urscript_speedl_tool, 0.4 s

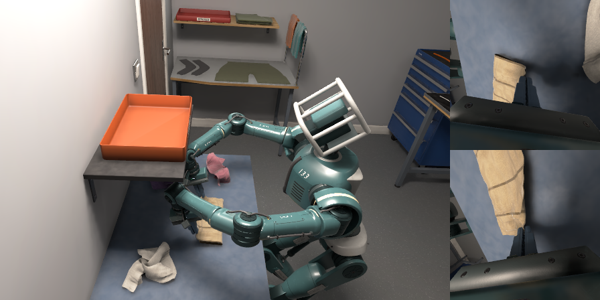R -48 965 1073, 32 94 -7, -95 32 -3, 3. L -62 961 865, 31 95 7, -95 32 0, 2. Base. Camera 1028, 3 56 83, 100 -6 0

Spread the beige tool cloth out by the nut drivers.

speedl(in_tool([-0.001, 0.031, 0.003, 0.00, 0.00, 0.00]), a=5) # right
rq_move(255) # right
speedl(in_tool([0.001, 0.031, 0.006, 0.00, 0.00, 0.00]), a=5) # left
rq_move(255) # left
set_base([0.000, 0.000, 0.000])
